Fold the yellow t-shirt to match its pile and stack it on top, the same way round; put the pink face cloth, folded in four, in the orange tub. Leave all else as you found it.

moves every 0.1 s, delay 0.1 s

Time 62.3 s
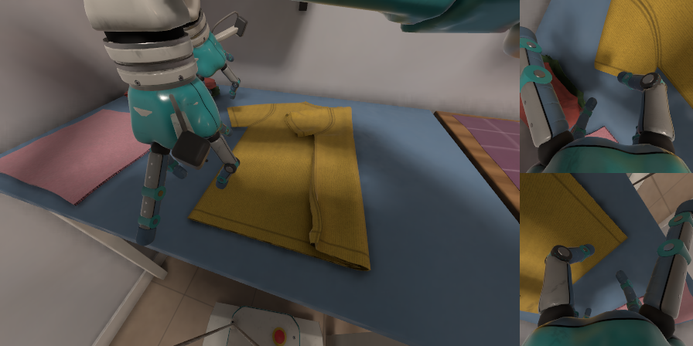C547 R476546292501600500405500531048t500469623i596500609m500530623r403500608e548495283 L473543357513590542595500470047t500530623i596500609m500470623r408500612e406462310 E509546

hold
hold
hold
Le496507499
Le492520498
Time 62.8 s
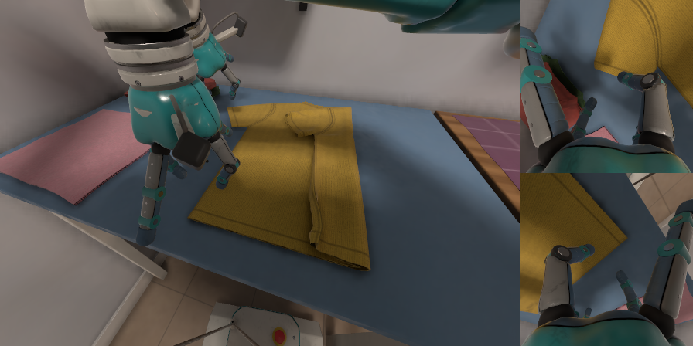C547 R477546292500600500405500531048t500469623i596500609m500530623r403500608e548495283 L473543357513590542595500470047t500530623i596500609m500470623r408500612e406463310 E509546

Le489530496
Le490531495
Le491530494
Le495532494
Le496531493
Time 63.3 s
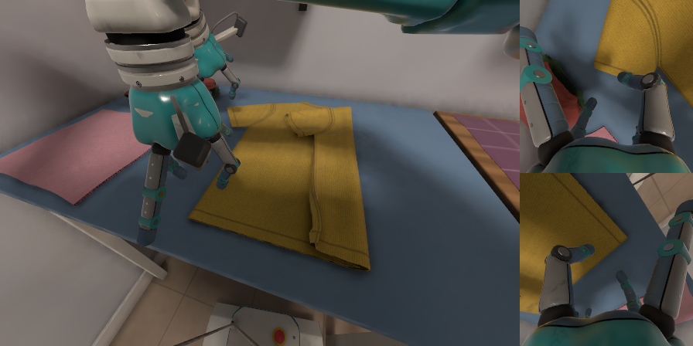C547 R477546292500600500405500531048t500469623i596500609m500530623r403500608e548495283 L473543357513590542595500470047t500530623i596500609m500470623r408500612e401479307 E509546

L499499500e498531492
Le500532491
Le502532490
Le504532489
L500498499e507531489
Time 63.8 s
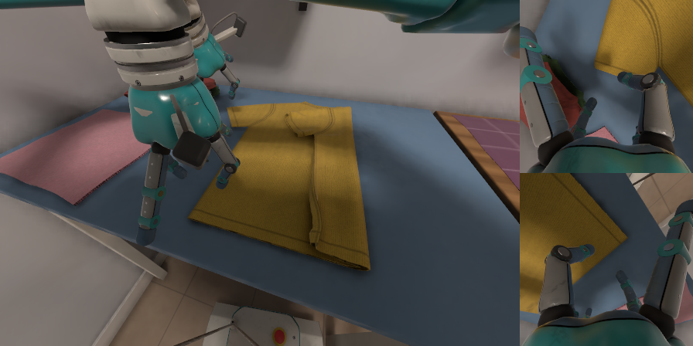C547 R477546292500600500405500531048t500469623i596500609m500530623r403500608e548495283 L473543357513590542595500470047t500530623i596500609m500470623r408500612e401493303 E509546

Le507526490
hold
L500499500
hold
hold
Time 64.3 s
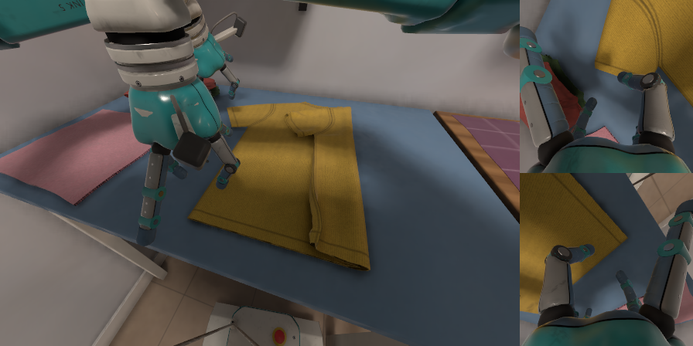C547 R477546292500600500405500531048t500469623i596500609m500530623r403500608e548495283 L473543357513590542595500470047t500530623i596500609m500470623r408500612e403503300 E509546

hold
R498500499 L502501504498500501500
R497502498 L504504509495500501500
R497504498 L505506513493501502500
R497505498 L506508515492501503500
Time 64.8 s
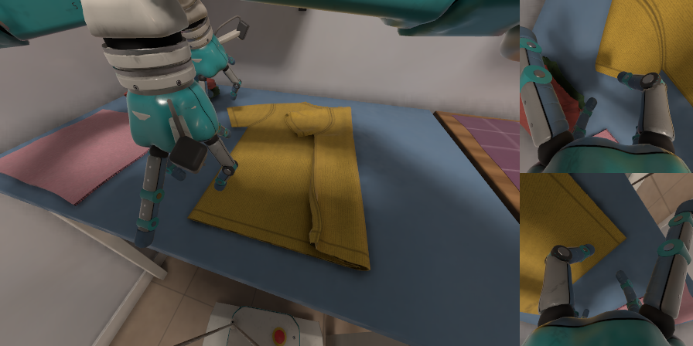C547 R476547291500600500405500531048t500469623i596500609m500530623r403500608e547496283 L474545360511593536595500469047t500530623i596500608m500470623r408500612e408501302 E509546

R497505498500500501500 L506508513491500503500
R498506499 L505508510491500502500
R498506499 L504507509491500502500
R498506498 L503507508491500503500
R498506498 L503506506491500503500
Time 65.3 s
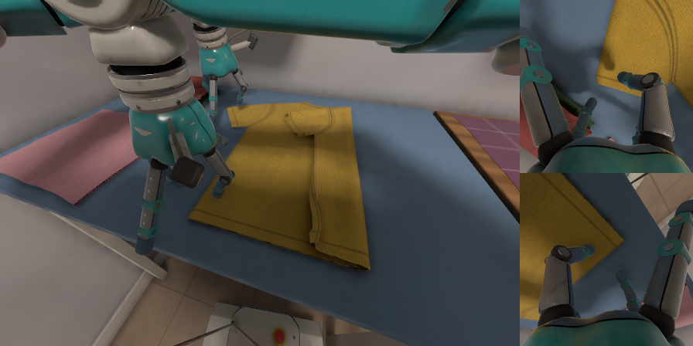C547 R474551291500600500405500531048t500469623i596500609m500530623r403500608e546497282 L477551366506598519595500469047t500530623i596500608m500470623r408500612e421497306 E509546

R499506498 L502506505491500503500
R499504499 L501504503492500503500
R499503499 L501503501494500502500
hold
hold
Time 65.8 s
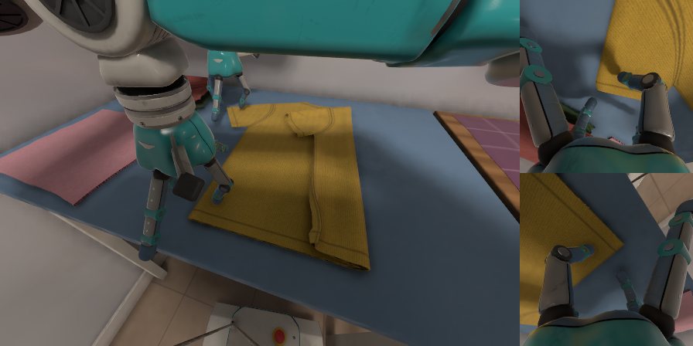C547 R474554291499600500405500531048t500469623i596500609m500530623r403500608e545499281 L477553368502600506595500469047t500530623i596500608m500470623r408500612e432494307 E509546

hold
R500499500 L500499499
R501500500 L500500499
R500501499 L500501499
R500502499 L500502499
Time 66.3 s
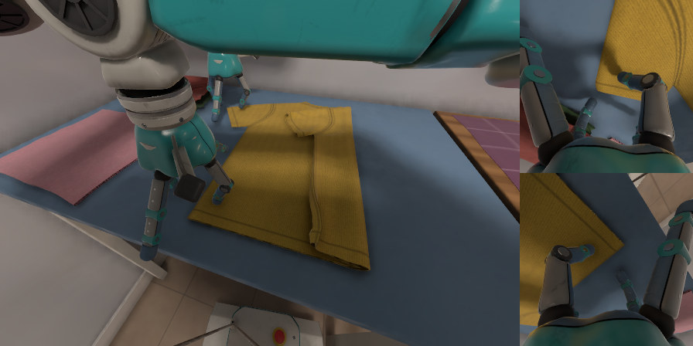C547 R474554291500600500405500531048t500469623i596500609m500530623r403500608e546499281 L477554368502600507595500469047t500530623i596500608m500470623r408500612e432494307 E509546

R500502499 L500502499
R500501499 L500501500
R500501499 L500501500
R500501499 L500501499
R500501499
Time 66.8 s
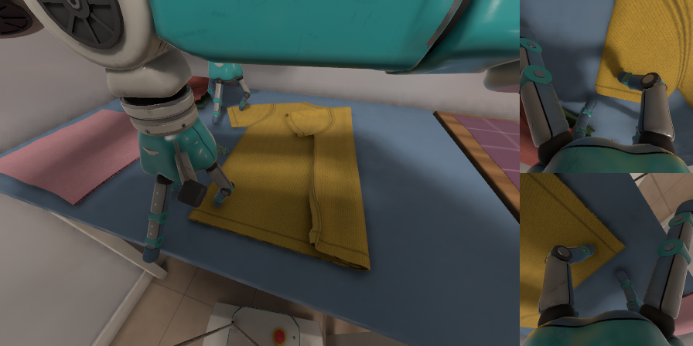C547 R474555291500600500405500531048t500470623i596500609m500530623r403500608e546500281 L477556368502600507595500469047t500530623i596500608m500470623r408500612e432494307 E509546

hold
L500499500
Rt500500501
hold
L500499499
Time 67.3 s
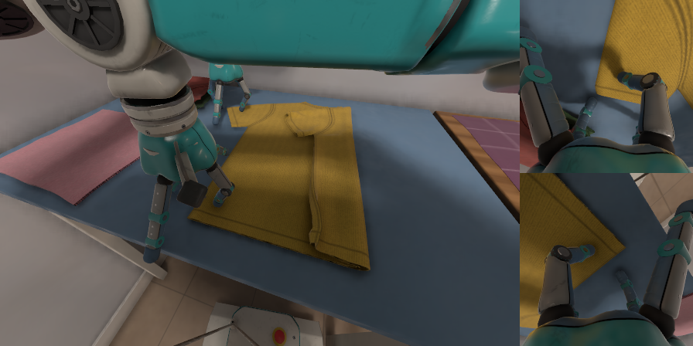C547 R474556291500600500405500531047t500470623i596500609m500530623r403500608e545500281 L477556368502600507595500469047t500530623i596500608m500470623r408500612e433494307 E509546

L500500499
R499502499 L499502500
L499503500
R500501499t500499501 Lt500501501
R500501500
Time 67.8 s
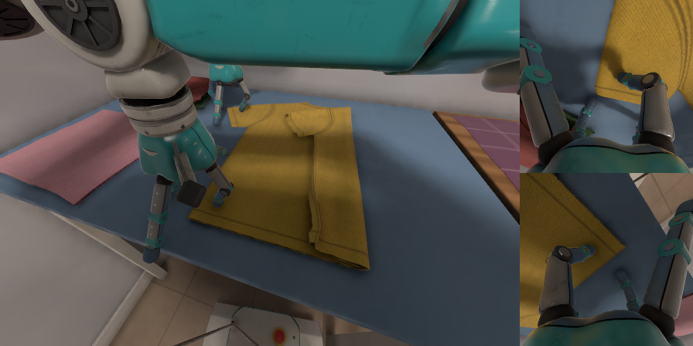C546 R474556291500600500405500530047t500470623i596500609m500530623r403500608e545500281 L478556368503600507595500469046t500529623i596500608m500470623r408500612e433495307 E509546

hold
R500502500 L499502499m500500501
hold
Lt500502501m500501501
Rt500498500
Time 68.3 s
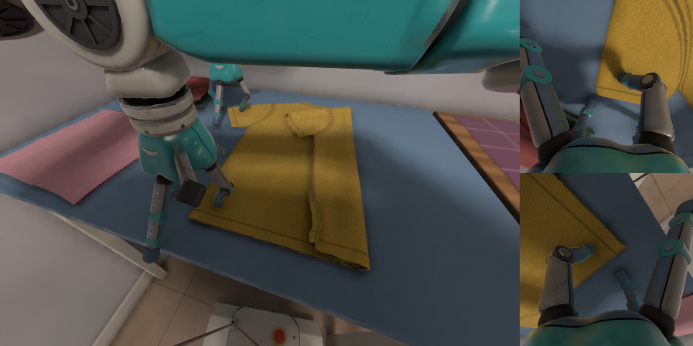C547 R474555291500600500405500530047t500470623i596500609m500530623r403500608e545499281 L478556368503600507595500469046t500529623i596500608m500470623r408500612e433495307 E509546

hold
hold
Rt500504500m500495500 L500502499t500495500m500506500
R502501499 L501502499
R503501499m500495500 L503502498t500495500
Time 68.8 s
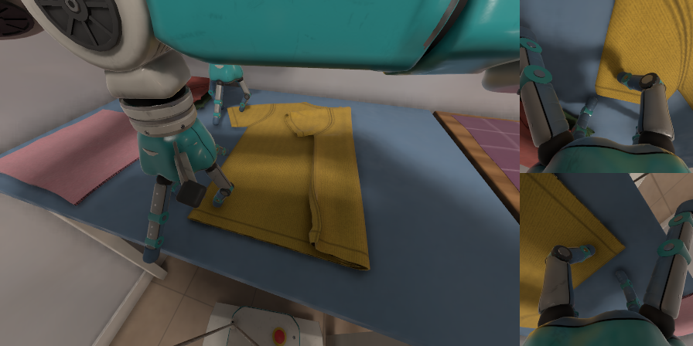C547 R474556291500600500405500530042t500472623i596500609m500528623r403500608e545500281 L478556368503600507595500469040t500527623i596500608m500474623r408500612e433494307 E509546

R504502499t500504501m500495500 L503502498t500495500m500506500
R503501499t500504501m500495500 L502502498t500496500m500505500
R503501499t500503501m500495500 L502502498t500496501m500505500
R503502499t500504500m500495500 L502502498t500496501m500506500
R503502499t500504500m500495500 L502502498t500496501m500505500
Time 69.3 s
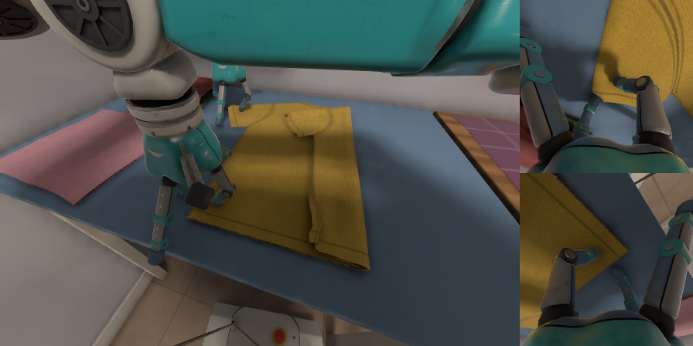C547 R476556290500600500405500530029t500479623i596500609m500521623r403500608e547500281 L480556367503600507595500469025t500519623i596500608m500480623r408500612e434494307 E509546

R503501499t500504501m500495500 L502503498t500495500m500505500
R503501499t500503501m500494500 L502503498t500495500m500506500
R503501499t500503501m500494500 L502502498t500496500m500505500
R503502499t500504501m500494500 L502502498t500496501m500505500
R503501499t500504501m500494500 L502503499t500496501m500505500
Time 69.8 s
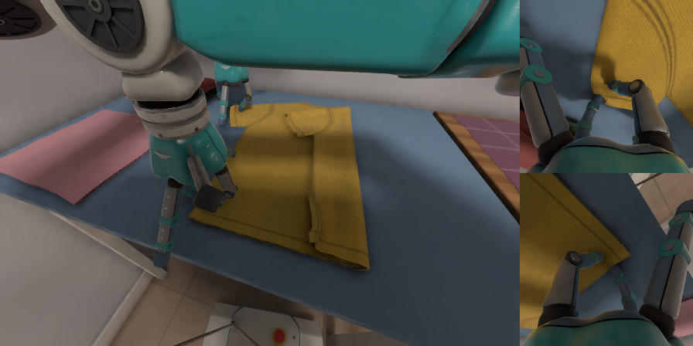C547 R477556290500600500405500530015t500486623i596500609m500514624r403500608e549500281 L481556367503600507595500469010t500511623i596500608m500488623r408500612e435494307 E509546

R503501499t500504501m500494500 L502502498t500496501m500505500
R503502499t500504500m500494499 L501502499t500496501m500505500
Rt500504500m500494499 Lt500496501m500506500
Rt500504500m500494499 L499503499t500495500m500506499
Rm500494501 Lt500500499m500509501
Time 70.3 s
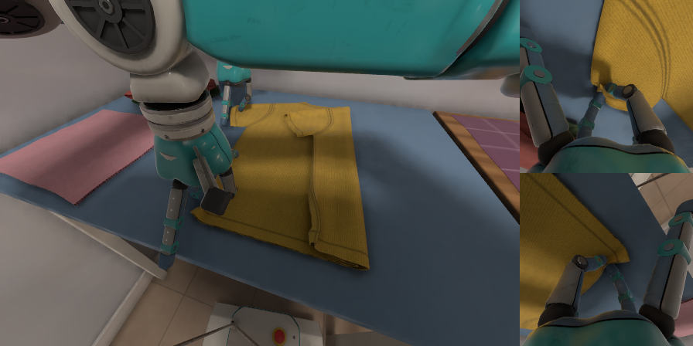C546 R479556289500600500405500530002t500492623i596500609m500508624r403500608e550501281 L482556367502600507595500469002t500506624i596500608m500491625r408500612e436494307 E509546

Rt500499501m500493502 L499503499t500494496m500513496
Rt500505497m500490495 Lt500483490i496500503m500524484r498500499
R501503500t500517490i498500502m500478483r503500502 L500504499t500473482i495500504m500533469r501500501
R501503500t500526482i495500504m500469469r505500505 L500503499t500471479i495500504m500536465r504500503
R501502500t500527481i493500506m500466467 L499502499t500473480i495500504m500537466r506500504
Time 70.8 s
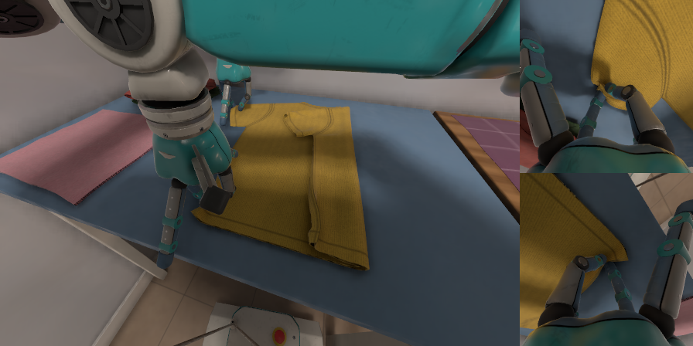C546 R478555289499600500405499530000t500492623i594500610m500506625r406500610e550501281 L482555367502600507595500469000t500505624i592500612m500492626r408500612e436494307 E509546

Rr505500504 L499502499i495500504r506500504
Ri495500504r505500504 Li495500504r506500504
R500501500i495500504r505500504 Li494500504r506500504
Rr506500504 Li494500504r506500503
Ri497500502r506500504 Li494500503r505500503
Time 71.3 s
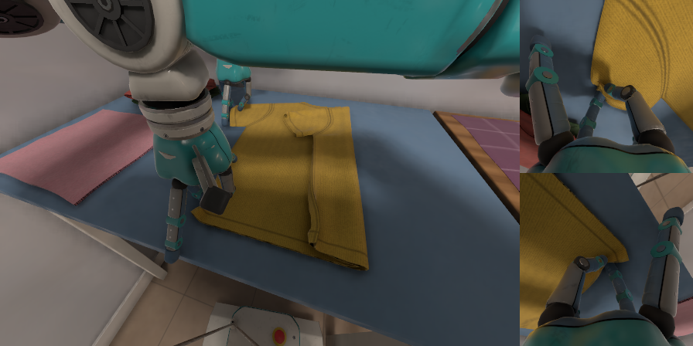C547 R478555289499600500405500530000t500493623i587500616m500506625r413500616e550501281 L482555367502600507595500469000t500505624i585500617m500492626r417500619e436494307 E509546

Rr504500502 Li494500503r504500502
Rr504500502 Li495500503r504500502
Ri498500501r504500502 Li494500503
Rr505500503 Lr503500501
Ri498500501r505500502 Li497500501r503500501
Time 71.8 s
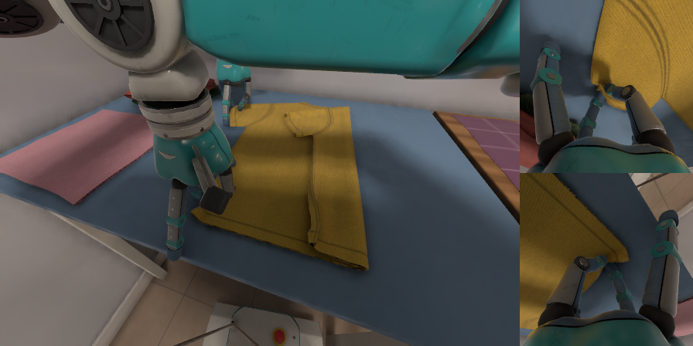C547 R478555289500600500405500530000t500493623i583500618m500506625r419500620e550501281 L482555367502600507595500469000t500505624i577500621m500492626r423500621e436494307 E509546

Ri497500501
Ri497500502r502500501 L499501499501500500500
R501500500i497500502r502500501 L499500499502500499500
R501498500501500499500i496500502 L499497499504500498500
R501496500i499500500 L500494499506500498500
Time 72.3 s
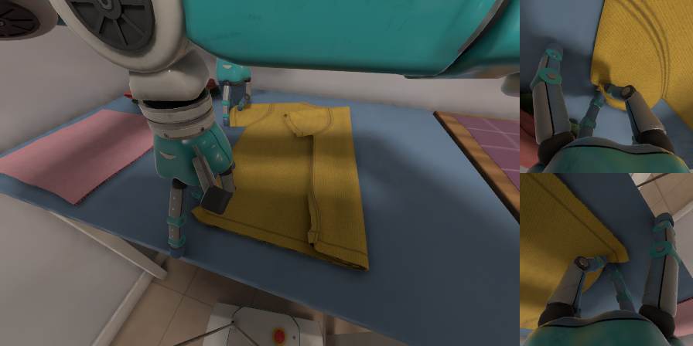C547 R479555289500600500405500530000t500493623i580500621m500506625r424500622e550500281 L482555366504599510595500469000t500505623i576500622m500492626r424500621e433495307 E509546

R501495499 L500492499508500498500
R501495499501500500500i499500500 L502491498509500498500
R501494499i497500501 L502491498509499497500
R502494499501500499500 L502491498509500497500
R502494499501500499500 L504490497509500497500
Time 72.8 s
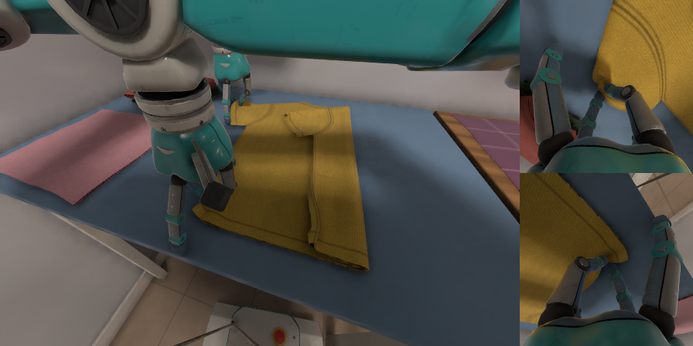C547 R479553289500600502405500530000t500493623i577500621m500506625r425500622e551500282 L483551366508597524595500470000t500505623i576500622m500491626r425500622e425497306 E509546

R502495499502500500500 L506490496509500497500
R502495498502500500500 L507491496508500497500
R502495498 L507491496508500497500
R502495498501500499500 L508491496509500497500
R503495498 L509490496508500497500
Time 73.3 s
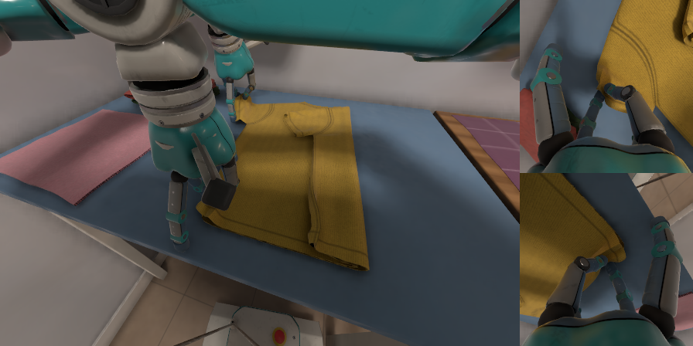C547 R480551289501600504405500530000t500493623i576500621m500506625r425500622e552499282 L487547365513591539595500470000t500505623i576500622m500491626r425500622e419499305 E509546

R503495498501500499500 L509490496507500497500
R503495499501500500500 L510491496506500497500
R504495499501500500500 L511491495506500497500
R504495498501500500500 L511491495505500497500
R503496497 L510492496504500497500
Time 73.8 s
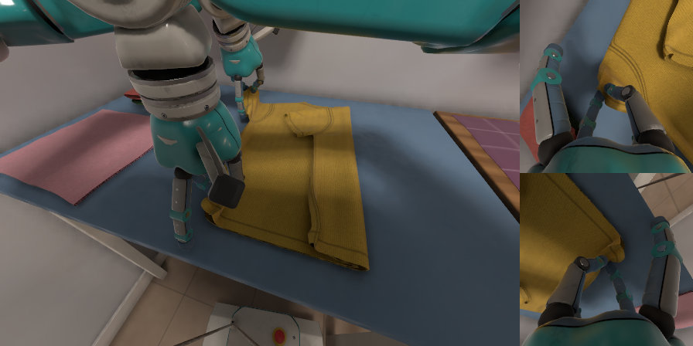C547 R483548288502600506405500530000t500493623i576500621m500506625r425500622e554498283 L493542363519584551595498469000t500505623i576500622m500491626r425500622e418501304 E509546

R502497498 L507494497503500498500
L504496498502500499500
hold
hold
hold
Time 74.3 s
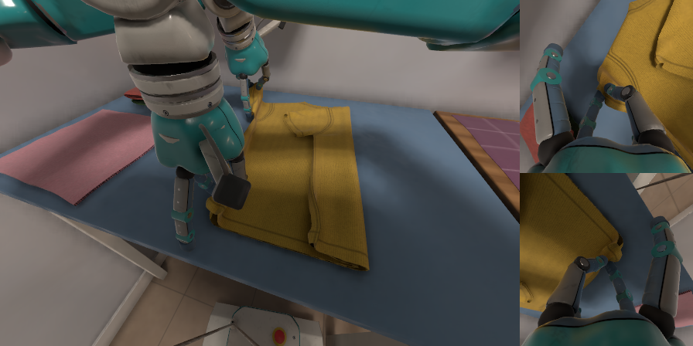C547 R483548288502600506405500530000t500493623i576500621m500506625r425500622e554497283 L495541363520582553595496469000t500505623i576500622m500491626r425500622e419501304 E509546

hold
hold
hold
hold
hold
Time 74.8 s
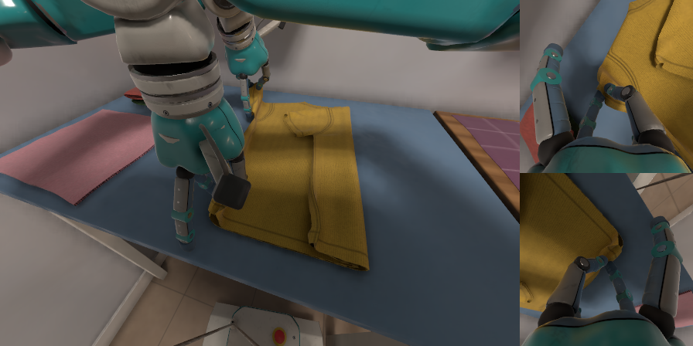C547 R483548288502600506405500530000t500493623i576500621m500506625r425500622e554497283 L495541363520582553595496469000t500505623i576500622m500491626r425500622e419501304 E509546

hold
hold
hold
hold
hold
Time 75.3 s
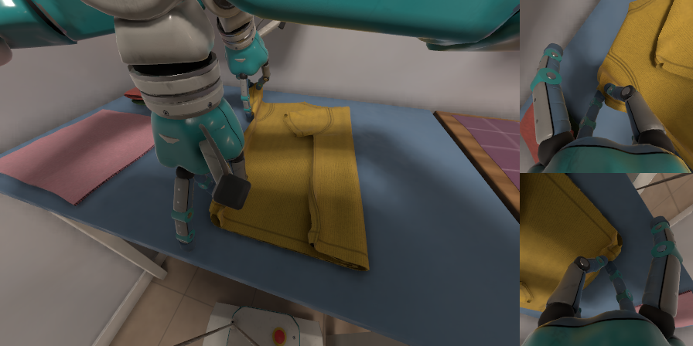C547 R483548288502600506405500530000t500493623i576500621m500506625r425500622e554497283 L495541363520582553595496469000t500505623i576500622m500491626r425500622e419501304 E509546

hold
Rt500524482
hold
hold
hold
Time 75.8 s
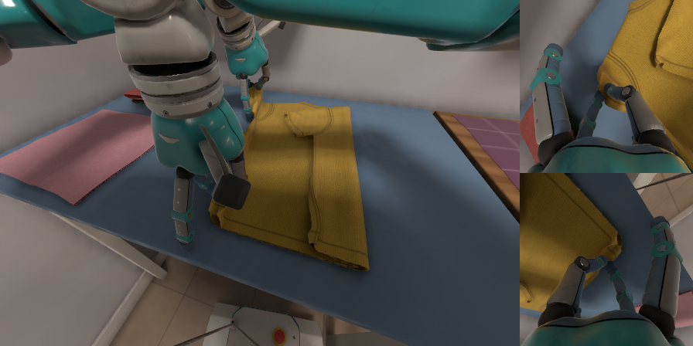C547 R483548288502600506405500530000t500493623i576500621m500506625r425500622e554497283 L495541363520582553595496469000t500505623i576500622m500491626r425500622e419501304 E509546

hold
hold
hold
hold
hold
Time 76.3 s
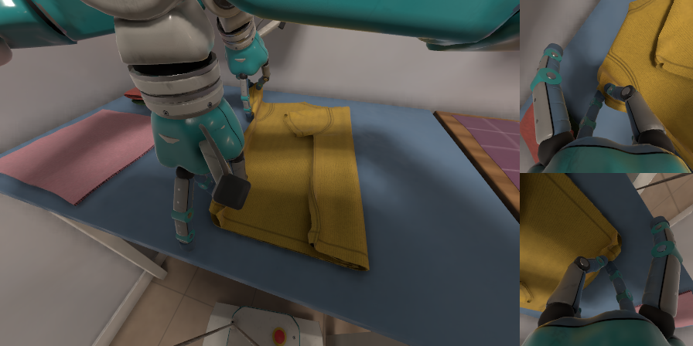C547 R483548288502600506405500530000t500493623i576500621m500506625r425500622e554497283 L495541363520582553595496469000t500505623i576500622m500491626r425500622e419501304 E509546

hold
hold
hold
hold
hold
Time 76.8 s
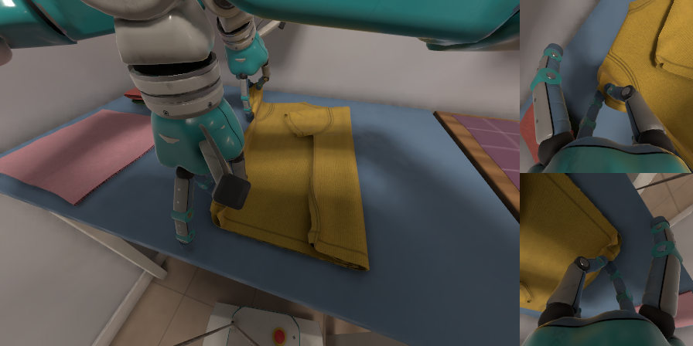C547 R483548288502600506405500530000t500494623i576500621m500506625r425500622e554497283 L495541363520582553595496469000t500505623i576500622m500491626r425500622e419501304 E509546

hold
hold
hold
hold
hold
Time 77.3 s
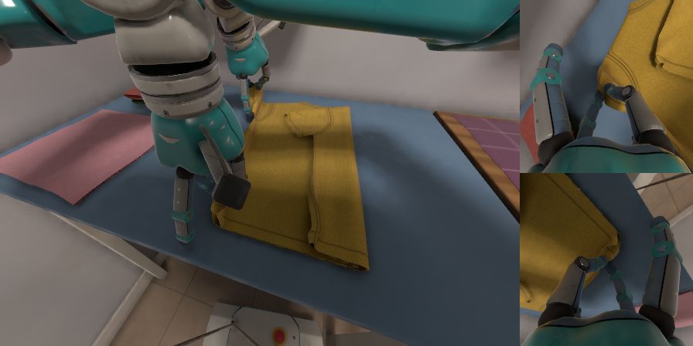C547 R483548288502600506405500530000t500494623i576500621m500506625r425500622e554497283 L495541363520582553595496469000t500505623i576500622m500491626r425500622e419501304 E509546

hold
hold
hold
hold
hold
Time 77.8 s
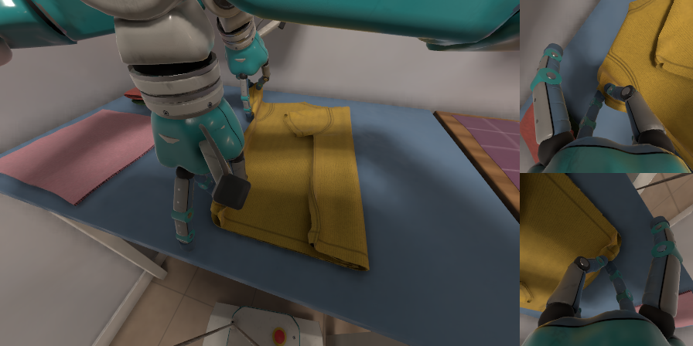C547 R483548288502600506405500530000t500494623i576500621m500506625r425500622e554497283 L495541363520582553595496469000t500505623i576500622m500491626r425500622e419501304 E509546

hold
R501498499 L502497498
R502498499501500500500 L505495497501500499500
R503497498 L509493496501500497500
R504497497 L512492496500500497500
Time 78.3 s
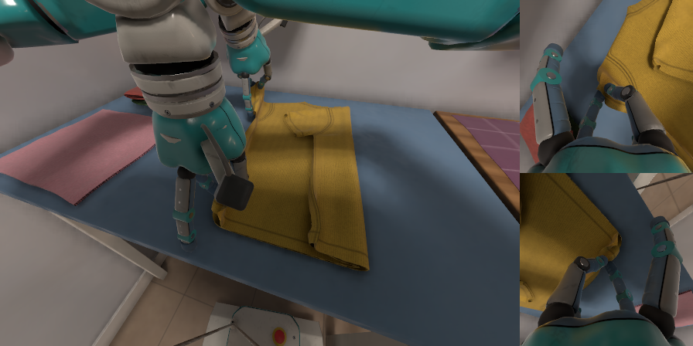C547 R484548288502600507405500530000t500494623i576500621m500506625r425500622e555497283 L497539362522581554595495469000t500505624i576500622m500491626r425500622e420501304 E509546

R505497497501500499500 L514492495501500497500
R505498497 L514493495501499496500
R504498498 L514494494501499496500
R505498498 L514495494501500496500
R505498497501500500500 L515496494501500497500e508506497
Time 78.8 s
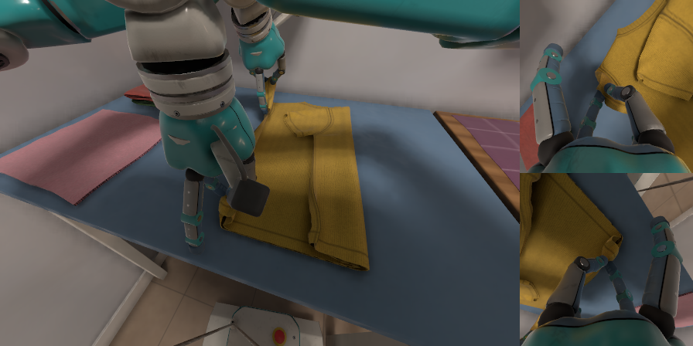C547 R487547287503600508405500530000t500493623i576500621m500506625r425500622e557497284 L505536359527579555595489470000t500505624i576500622m500491626r425500622e424502304 E509546

R505499497 L515497495500500497500
R505499498 L515499495498500496500
R505499498 L515499495496501496500
R505500498 L515500495495501497500
R505501497 L515501495495501497500
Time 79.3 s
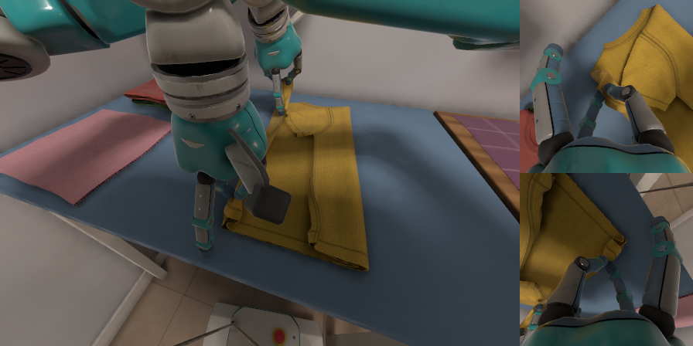C547 R489547286503600509405500530000t500493623i576500621m500506625r425500622e560498284 L514536357532580551594481470000t500505624i576500622m500491626r425500622e430503303 E509546

R505501497 L515503494495501496500
R505502498 L515504494495501496500
R505502498 L515505495495501497500
R504502498 L514505496495501497500
R503502498 L512504496496501497500
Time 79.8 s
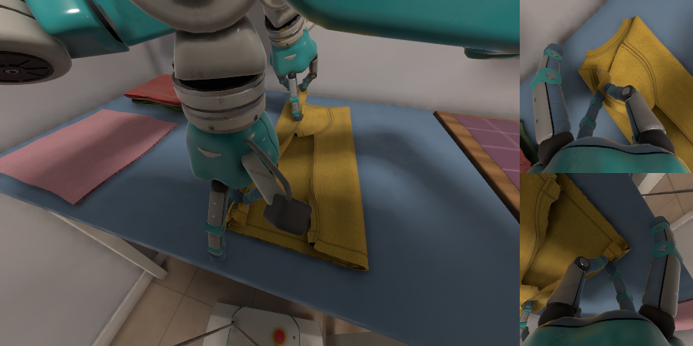C547 R492549285503600509405500530000t500493623i576500621m500506625r425500622e562499283 L522540354538582542592473471000t500505624i576500622m500492626r425500622e436504303 E509546

R502501498 L507503497
L504501498499500499500
hold
hold
hold
hold
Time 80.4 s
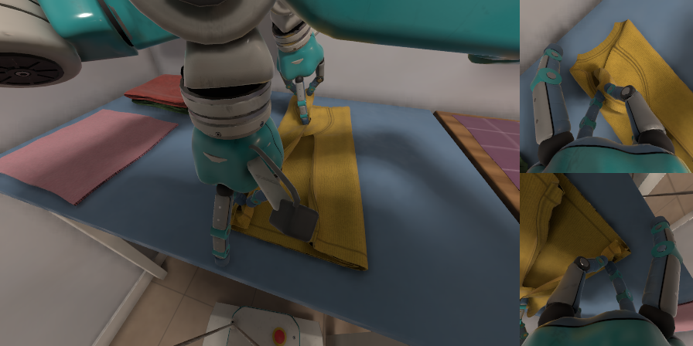C547 R493549285503600509405500530000t500493623i576500621m500506625r425500622e563499283 L524541353540583540591470471000t500505624i576500622m500492626r425500622e438504302 E509546

hold
hold
hold
hold
hold
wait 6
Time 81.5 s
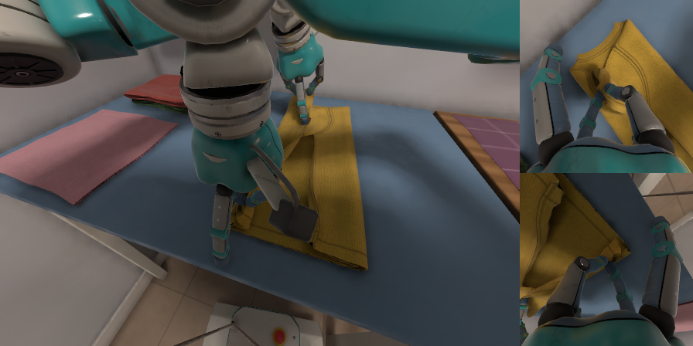C547 R493549285503600509405500530000t500493623i576500621m500506625r425500622e563499283 L524541353540583540591470471000t500505624i576500622m500492626r425500622e437504302 E509546

hold
hold
hold
hold
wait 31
R502500499 L502500498498501500500
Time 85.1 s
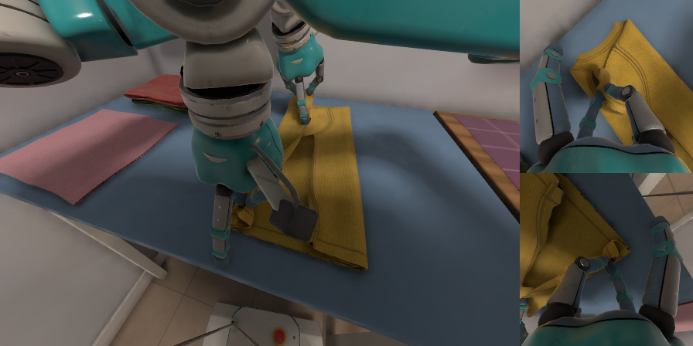C547 R493549285503600509405500530000t500494623i576500621m500506625r425500622e563499283 L524541353540583540591470471000t500505624i576500622m500492626r425500622e437504302 E509546

R504501499 L504502498496502500500
R505501498 L507503498494502499500
R506502497 L509504497492502499500
R506502497 L509505497492503499500
R506502498 L509505497492503499500
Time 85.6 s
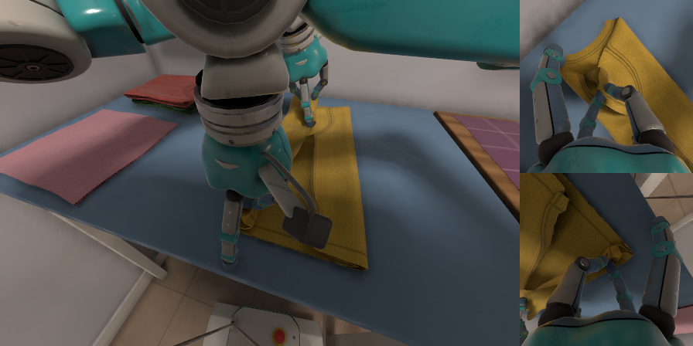C547 R495551284503600509405500530000t500494623i576500621m500506625r425500622e566500283 L528544352542586528590466471000t500505624i576500622m500492626r425500622e442502302 E509546

R505502498499500500500 L508505497492503499500
R505502498 L507506497492503499500
R505502498 L508506497493503498500
R505503498499500500500 L508505497493503498500
R503502498 L506504498494502499500
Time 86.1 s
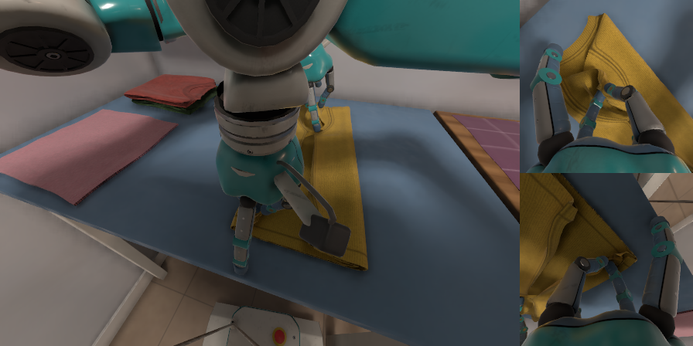C547 R498553283503600507405500530000t500494623i576500621m500506625r425500622e569501282 L532548351545588513587460472000t500505624i576500622m500492626r425500622e450500301 E509546

R502501498 L504503498496501499500
L502501498498501499500
R501500499 L500500499
hold
hold
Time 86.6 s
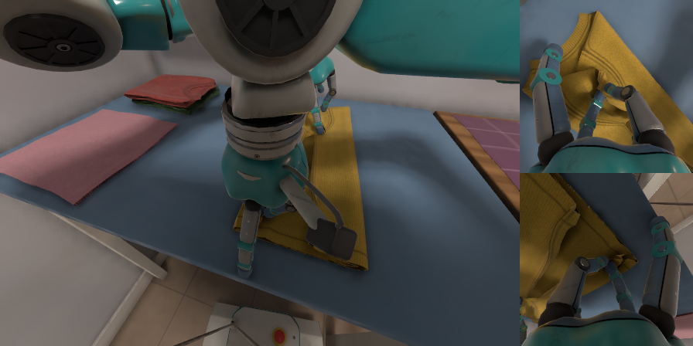C547 R499553283503600507405500530000t500494623i576500621m500506625r425500622e570502282 L533549350546588509586458472000t500505624i576500622m500492626r425500622e452499301 E509546

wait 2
Rt500523483m500466469 L500498499t500475481m500537467
Rt500514489i505500498m500476479r495500497 Lt500485488i505500498m500526478r494500497
R501499499t500495498i511500494m500500494r487500493 L501498499t500505497i512500494m500502493r486500492
R502499499t500483500i517500490m500518498r484500491 L501498498500499499500t500520500i516500491m500484497r483500490
R502498499t500479501i514500490m500521499r486500491 L502497498t500519500m500481498r485500491
R502498498500501501500t500482502i510500492m500522502r491500493 L501498498t500520501i508500494m500479501r490500492
Rt500492501m500511502r494500495 L502497498501500499500t500508500i506500495m500489501
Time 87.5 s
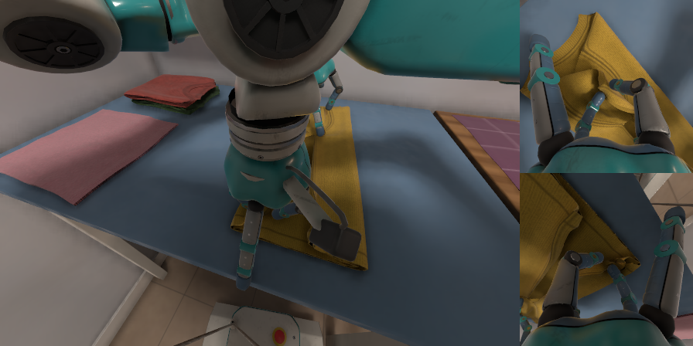C547 R500553283503600507405500530029t500478622i592500612m500520622r409500613e571502281 L534548350547588509586457473029t500522623i591500613m500480622r407500612e452499300 E509546

R502498499500500500500i504500496m500504501r496500496 Li505500496m500496501
R501498499 L500498498500500499500m500500501r498500498
R501498499t500501500 L501498498i502500498r498500498
R502499498 L502497498t500499500r498500498
R502499498 L502497498500500499500r498500498
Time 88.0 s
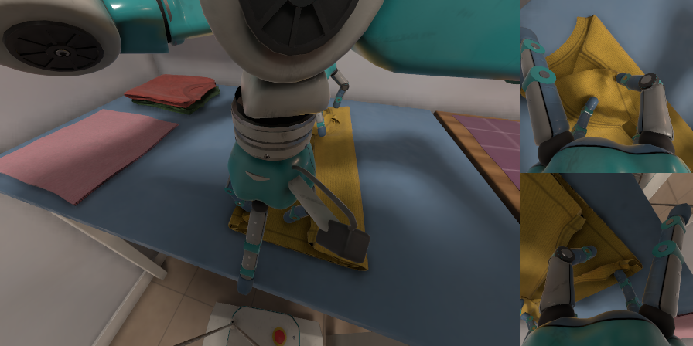C547 R501553282502600507405500531040t500473623i592500612m500527623r404500609e572502281 L535548349548587509586456473041t500527623i595500609m500473623r408500612e452500300 E509546

R502499499 L501497498i502500498r496500496
R502498499 L501498498
hold
L501498499501500499500
R500499499
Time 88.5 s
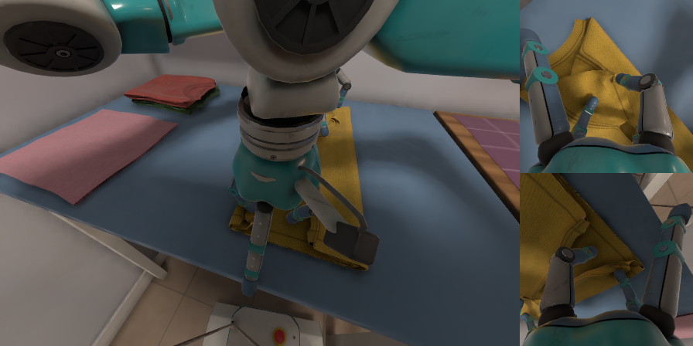C547 R501553282502600507405500531040t500474623i592500612m500527623r404500608e572502281 L536548349549587509585455473040t500526623i594500610m500473623r408500612e451500300 E509546

hold
hold
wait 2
R500498499 L500498499
R500498499499500499500 L500497499501499500500
R500498499499500498500 L500497498502499500500
